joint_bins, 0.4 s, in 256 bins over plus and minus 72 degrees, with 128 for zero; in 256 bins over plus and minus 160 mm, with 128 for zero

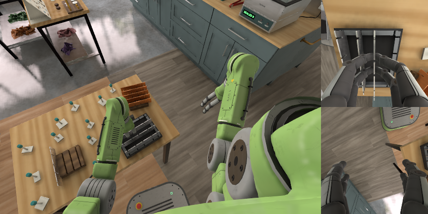R joints 36 -28 83 60 116 153 1, 384 -414 973, 0 0 -100, 19 98 0, 126, tips 18 -74 147, 18 74 147, -18 74 147, -18 -74 147. L joints -23 2 23 77 137 125 -7, 470 25 818, 2 -3 -100, 97 24 1, 0, tips 19 5 146, 18 -7 146, -18 -6 146, -18 6 146. Torso joints 759. Base. Camera 99 -24 1592, 51 -17 -84, -32 -95 0

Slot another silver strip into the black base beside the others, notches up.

128 128 128 128 128 128 128 255 128 128 128 128 128 128 128 128 128 128 128 128 128 128 128 128 129 127 128 0 128 128 128 128 128 128 128 128 128 128 128 128 128 128 128 128
